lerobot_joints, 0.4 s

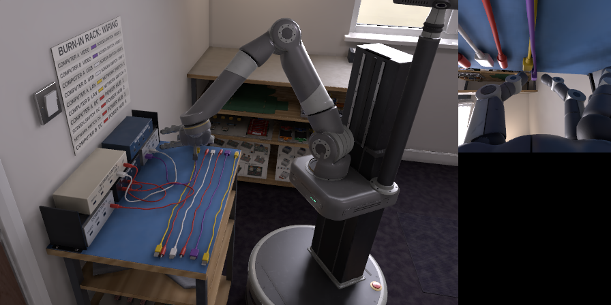R joints 68 32 57 119 -105 93 24, 434 -351 28, -20 -69 -69, 94 -34 6, 26, tips 0 -26 176, 30 124 157, 0 23 178, -30 125 156. Torso joints 534. Base. Camera 811 856 756, -34 -78 -52, -92 38 3
{"j1.pos": 67.8, "j2.pos": 32.1, "j3.pos": 56.9, "j4.pos": 118.8, "j5.pos": -105.3, "j6.pos": 92.8, "j7.pos": 24.2, "grip.pos": 17, "thumb_x.pos": 0.0, "thumb_y.pos": -26.1, "thumb_z.pos": 175.9, "index_x.pos": 30.3, "index_y.pos": 124.2, "index_z.pos": 157.3, "middle_x.pos": 0.0, "middle_y.pos": 22.8, "middle_z.pos": 177.8, "ring_x.pos": -30.3, "ring_y.pos": 124.9, "ring_z.pos": 156.5, "t1.pos": 534.0, "forward.pos": 0.0, "left.pos": 0.0, "turn_left.pos": 0.0}

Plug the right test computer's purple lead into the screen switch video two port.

{"j1.pos": 66.5, "j2.pos": 33.2, "j3.pos": 55.5, "j4.pos": 118.3, "j5.pos": -105.9, "j6.pos": 93.6, "j7.pos": 24.1, "grip.pos": 17, "thumb_x.pos": 0.0, "thumb_y.pos": -26.0, "thumb_z.pos": 176.0, "index_x.pos": 30.3, "index_y.pos": 124.3, "index_z.pos": 157.2, "middle_x.pos": 0.0, "middle_y.pos": 23.2, "middle_z.pos": 177.9, "ring_x.pos": -30.3, "ring_y.pos": 125.0, "ring_z.pos": 156.4, "t1.pos": 533.9, "forward.pos": 0.0, "left.pos": 0.0, "turn_left.pos": 0.0}
